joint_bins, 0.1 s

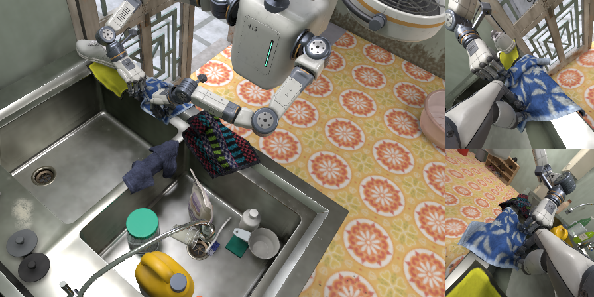R joints 72 80 -93 86 136 -70 -101, 355 -310 268, 1 13 -99, 1 99 13, 0, tips 14 41 124, 19 55 126, 4 53 126, -13 47 122, -28 49 109. L joints 60 2 -79 85 68 -60 -15, 352 -178 251, 1 0 -100, 2 100 0, 0, tips 15 -36 125, 21 -51 126, 4 -50 125, -12 -47 122, -28 -49 109. Torso joints 514. Camera 989 425 1232, -53 -28 -80, -60 79 12

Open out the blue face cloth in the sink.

131 130 130 132 124 126 134 0 128 128 128 128 128 128 128 128 128 128 128 128 128 128 128 132 128 131 131 130 123 131 0 128 128 128 128 128 128 128 128 128 128 128 128 128 128 128 128
